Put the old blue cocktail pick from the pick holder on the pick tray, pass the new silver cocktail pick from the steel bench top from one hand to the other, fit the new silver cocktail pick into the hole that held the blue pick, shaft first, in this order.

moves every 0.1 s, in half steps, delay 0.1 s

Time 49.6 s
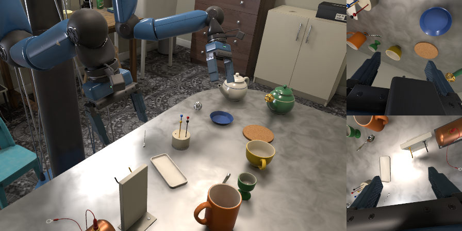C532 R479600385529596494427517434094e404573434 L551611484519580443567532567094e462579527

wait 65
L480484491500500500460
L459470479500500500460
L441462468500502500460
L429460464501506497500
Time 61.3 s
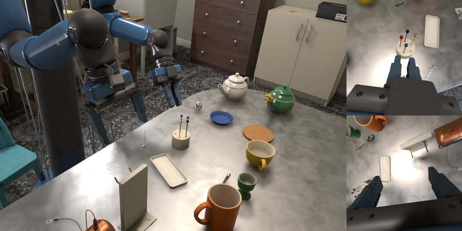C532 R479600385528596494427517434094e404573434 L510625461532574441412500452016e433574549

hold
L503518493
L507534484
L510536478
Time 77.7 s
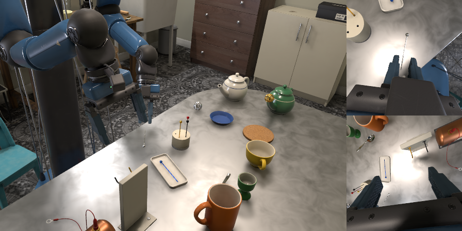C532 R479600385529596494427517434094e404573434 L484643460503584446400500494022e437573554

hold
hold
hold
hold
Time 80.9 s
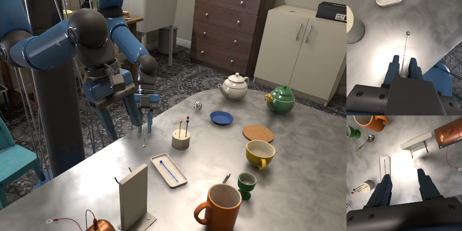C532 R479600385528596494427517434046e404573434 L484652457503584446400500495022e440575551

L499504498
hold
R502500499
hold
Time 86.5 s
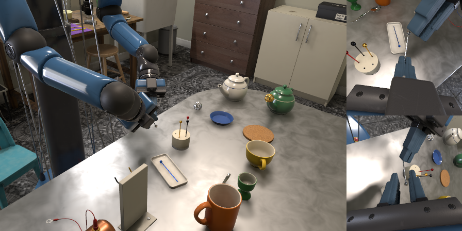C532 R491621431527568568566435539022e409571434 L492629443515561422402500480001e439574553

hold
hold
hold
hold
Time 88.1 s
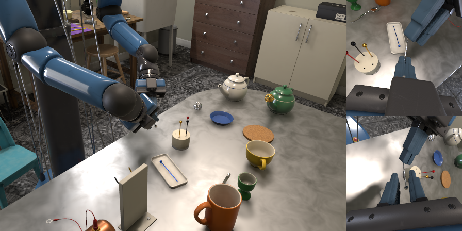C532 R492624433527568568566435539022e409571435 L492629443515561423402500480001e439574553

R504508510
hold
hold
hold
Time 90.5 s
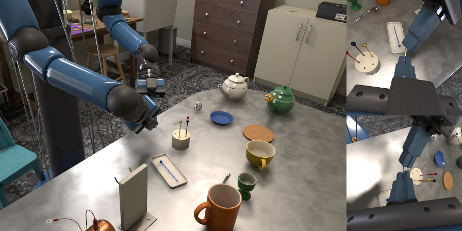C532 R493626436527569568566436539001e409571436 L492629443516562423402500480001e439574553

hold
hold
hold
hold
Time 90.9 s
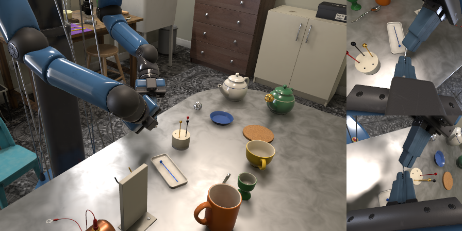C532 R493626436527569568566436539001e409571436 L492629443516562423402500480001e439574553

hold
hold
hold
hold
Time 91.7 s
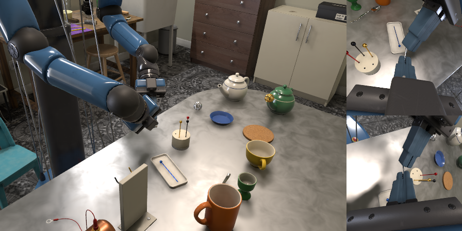C532 R493626436527569568566436539001e409571436 L492629443516562423402500480001e439574553

hold
hold
hold
hold
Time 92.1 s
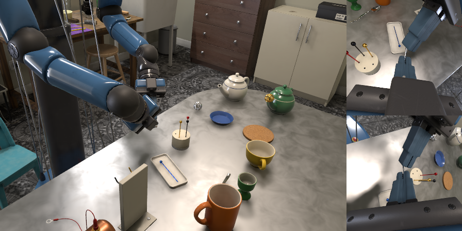C532 R493626436527569568566436539001e409571436 L492629443516562423402500480001e439574553

hold
hold
L500500500500500500521
hold
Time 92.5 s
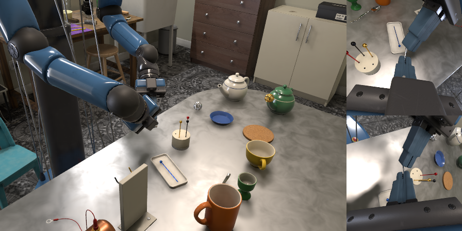C532 R493626436527569568566436539001e409571436 L492629443516562423402500480001e439574553

hold
hold
hold
hold
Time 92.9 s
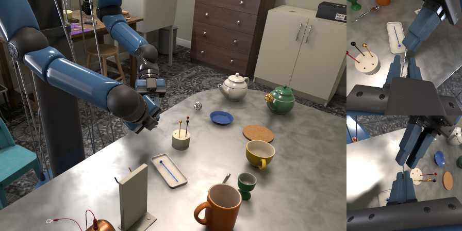C532 R493626436527569568566436539001e409571436 L492629443516562423402500480022e439574553

L501498502
L497490511
R501500502498498497500 L496480524
R515500512487488480500 L500478535503494505500
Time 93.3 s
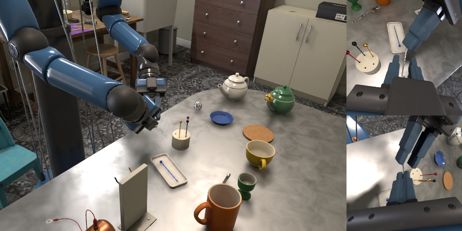C532 R493626436527569568566436539001e409571436 L492628444516562423402500480022e438574554

R531498523474478462500 L507482542509486511500
R537490529462468450500 L522494540513476518500
R539482530454460444500 L536508536517470525500
R541478529449456444500 L548518532519468523500
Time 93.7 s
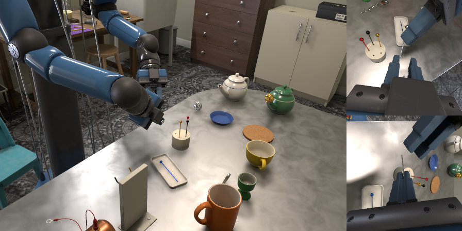C532 R498626440534572560541431560001e407573440 L494625453518568429405494470022e433572556

R541474529445456449500 L554526528518470522500
R538476528442454456500 L557530524517470520500
R537478526441452461500 L557532524517470520500
R532490522441450468500 L557532524516470518500
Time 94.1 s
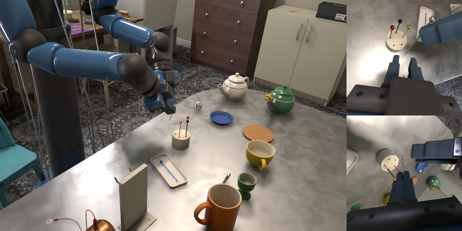C532 R507620446546578542490457590001e404575446 L506630459520580443417483447022e436575547

R526502519444452474500 L557532524515472517500
R517516513462468484500 L551530522513476513500
R506528506484488493500 L546526521509480511500
R500528500 L540520520507488507500
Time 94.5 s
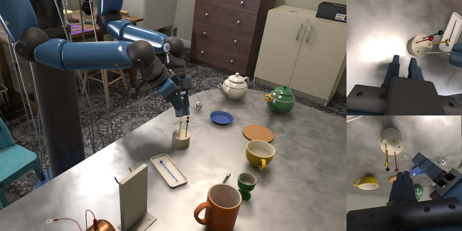C532 R513621451550582527455499589001e405575450 L518637464520588456432480429022e443578538

R497520499 L532514518505494504500
R500510500 L518508510
hold
R498500501
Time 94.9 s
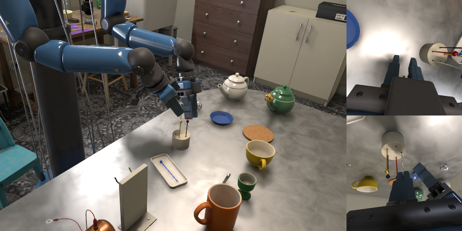C532 R513625451551582526454500589001e405575450 L525641468519590460438480425022e447579534

hold
hold
hold
hold
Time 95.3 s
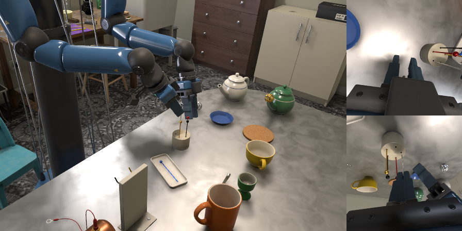C532 R513625451551582526454500589001e405575450 L525641468519590460438480424022e447579534

hold
hold
hold
hold
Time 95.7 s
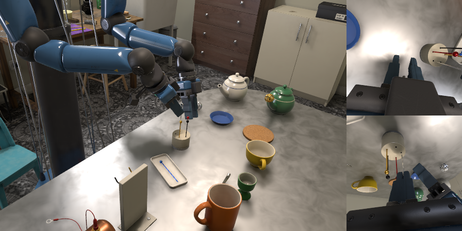C532 R513625451551582526454500589001e405575450 L525641468519590460438480424022e447579534

hold
hold
hold
hold
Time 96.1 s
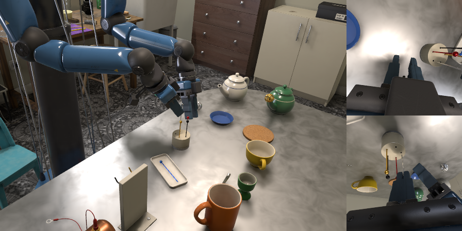C532 R513625451551582526454500589001e405575450 L525641468519590460438480425022e447579534

hold
hold
hold
hold
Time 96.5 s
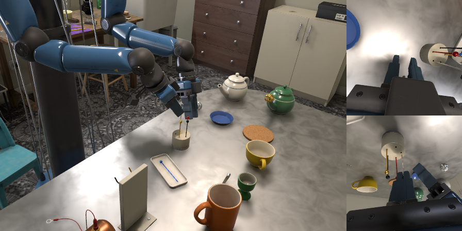C532 R513625451551582526454500589001e405575450 L525641468519590460438480425022e447579534

hold
hold
hold
hold
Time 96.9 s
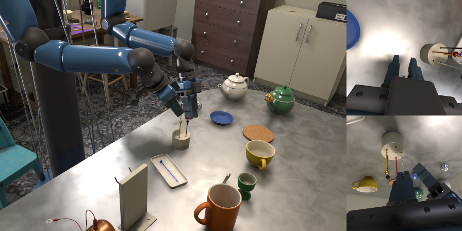C532 R513625451551582526454500589001e405575450 L525641468519590460438480425022e447579534

R503502501
R503506501
R502508499
R500506500
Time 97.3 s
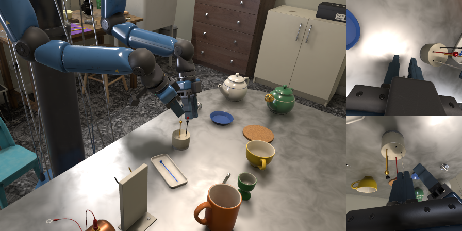C532 R514626451551582526454500589001e405575450 L525641468519590460438480425022e447579534

R500504500
R500506500
R500506500
R500506500
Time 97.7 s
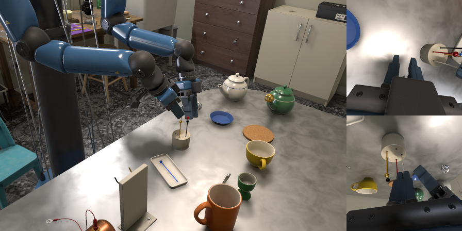C532 R514628451551582526454500589001e405575450 L525641468519590460438480425022e447579534

R500506500
hold
hold
hold
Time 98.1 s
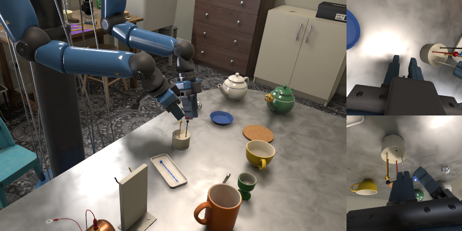C532 R514629451551582526454500589001e405575450 L525641468519590460438480424022e447579534

hold
hold
hold
hold
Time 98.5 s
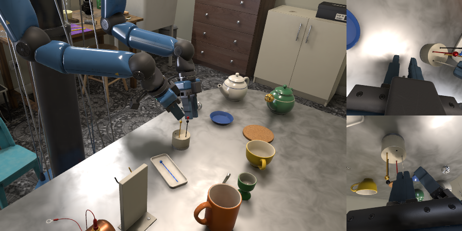C532 R514629451551582526454500589001e405575450 L525641468519590460438480425022e447579534

hold
hold
R500502500
R500512500
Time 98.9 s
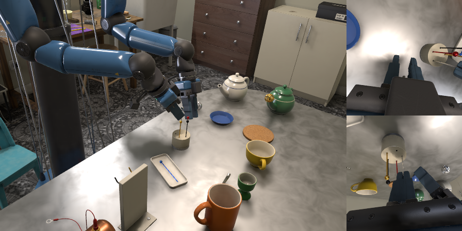C532 R514629451551582526454500589001e405575450 L525641468519590460438480424022e447579534

R500524500
R500528500
R500524500
R500518500
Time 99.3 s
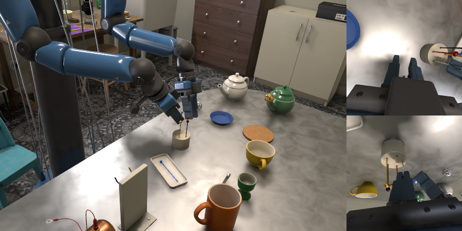C532 R514633451551582526454500589001e406574450 L525641468519590460438480424022e447579534

R500512500
R500506500
hold
hold
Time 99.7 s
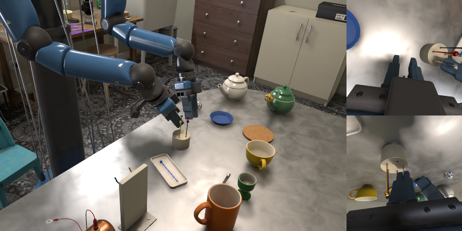C532 R514636451551582526454500589001e406574450 L525641468519590460438480425022e447579534

hold
hold
hold
hold
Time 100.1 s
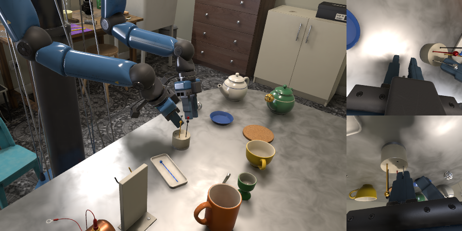C532 R514636451551582526454500589001e406574450 L525641468519590460438480425022e447579534

hold
hold
R498500501500500500512
hold
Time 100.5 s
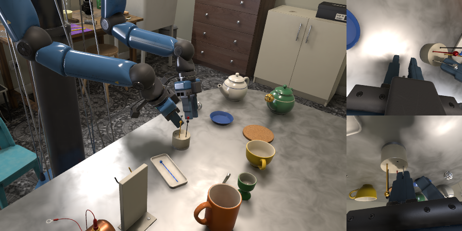C532 R514636451551582526454500589001e406574450 L525641468519590460438480425022e447579534

R500500500
hold
hold
hold
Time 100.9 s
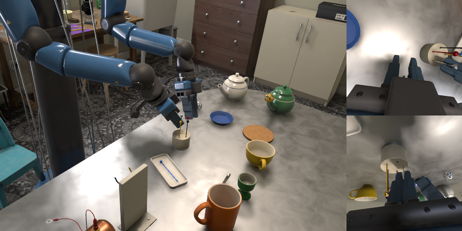C532 R514636451551582526454500589012e406574450 L525641468519590460438480425022e447579534

hold
R493494497 L504492502
R484488493 L511482507
R477482489 L517476508
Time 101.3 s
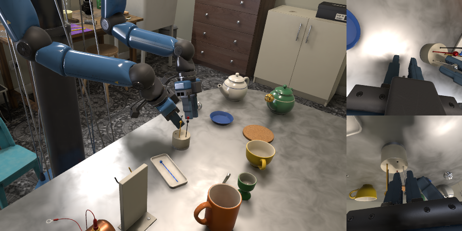C532 R513636450551582526454500589013e406575450 L525640468519590460438480425022e447579534

R472476485 L520472509
R472460485 L522466510
R471444487 L524464513
R473432486 L526464512
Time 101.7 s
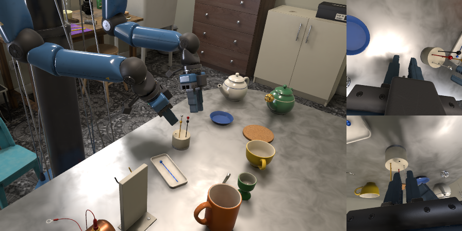C532 R507630447551582526454500589013e400576450 L530634470519590460438480425022e448579532

R473426486 L523466511
R476432487 L520470509
R479444489 L516476507
R487464494 L512484504
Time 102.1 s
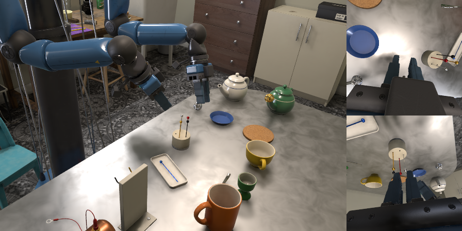C532 R501614444551582526454500589013e395577450 L535626473519590460438480425022e451579530

hold
hold
hold
hold
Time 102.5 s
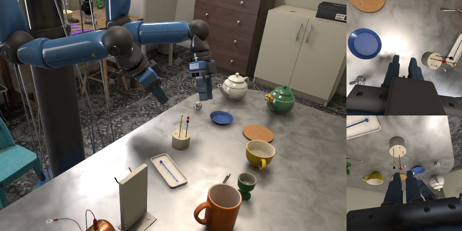C532 R500610444551582526454500589013e395578450 L536624473519590460438480425022e453579529

hold
hold
hold
R500498500500500500537
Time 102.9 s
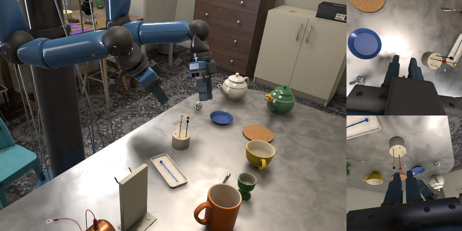C532 R500610444551582526454500589013e395578450 L536624473519590460438480424022e453579529

hold
hold
hold
hold
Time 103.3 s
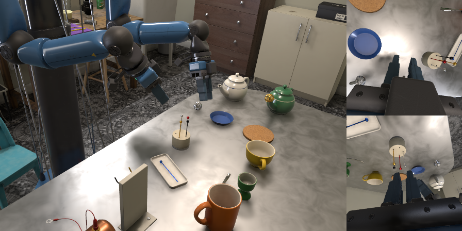C532 R500610444551582526454500589013e395578450 L536624473519590460438480424022e453579529

hold
hold
hold
hold
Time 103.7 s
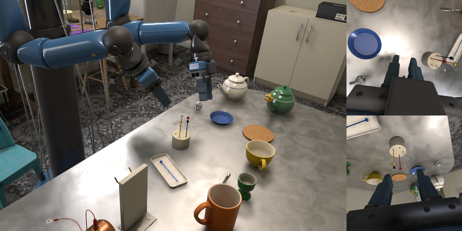C532 R500610444551582526454500589050e395578450 L536624473519590460438480424022e453579529

hold
hold
hold
hold
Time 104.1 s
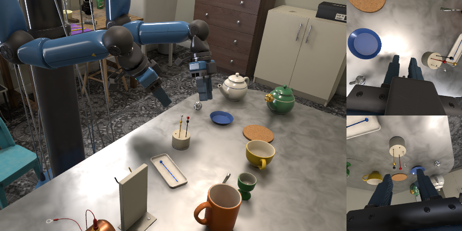C532 R500610444551582526454500589050e395578450 L536624473519590460438480424022e453579529

hold
hold
hold
hold
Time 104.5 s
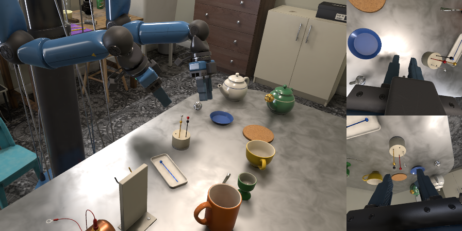C532 R500610444551582526454500589050e395578450 L536624473519590460438480424022e453579529

hold
hold
hold
hold
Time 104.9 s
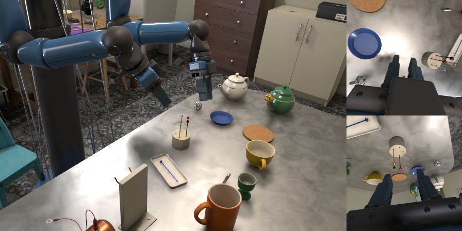C532 R500610444551582526454500589050e395578450 L536624473519590460438480424022e453579529

hold
hold
hold
hold
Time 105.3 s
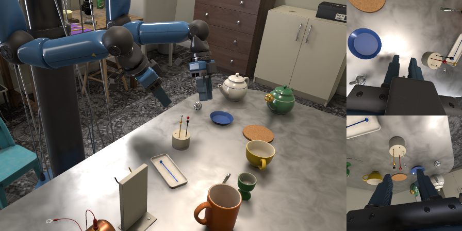C532 R500610444551582526454500589050e395578450 L536624473519590460438480424022e453579529

hold
hold
hold
hold
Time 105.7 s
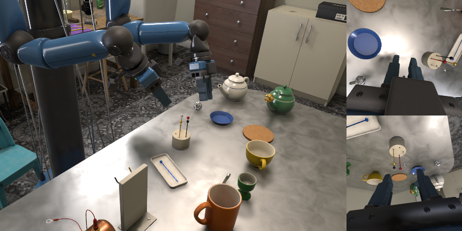C532 R500610444551582526454500589050e395578450 L536624473519590460438480424022e453579529

hold
hold
hold
hold
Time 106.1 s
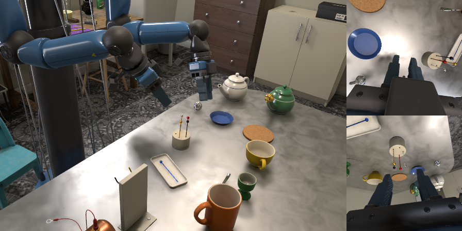C532 R500610444551582526454500589050e395578450 L536624473519590460438480424022e453579529

hold
hold
hold
hold
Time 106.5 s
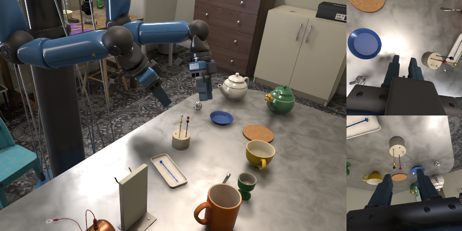C532 R500610444551582526454500589050e395578450 L536624473519590460438480424022e453579529

hold
hold
hold
hold
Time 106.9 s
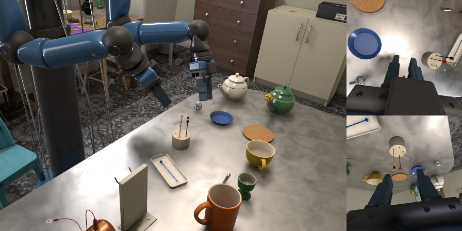C532 R500610444551582526454500589050e395578450 L536624473519590460438480424022e453579529

hold
hold
hold
hold
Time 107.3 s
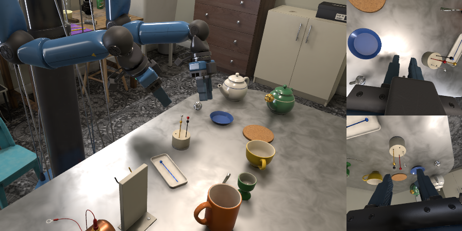C532 R500610444551582526454500589050e395578450 L536624473519590460438480424022e453579529

hold
hold
hold
hold
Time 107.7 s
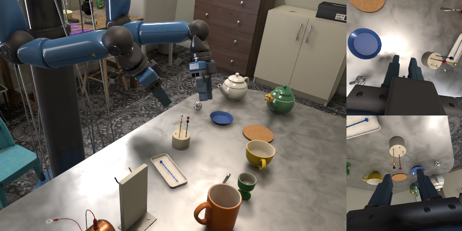C532 R500610444551582526454500589050e395578450 L536624473519590460438480424022e453579529

hold
hold
hold
hold
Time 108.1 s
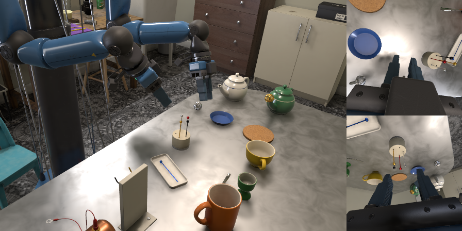C532 R500610444551582526454500589050e395578450 L536624473519590460438480424022e453579529

done
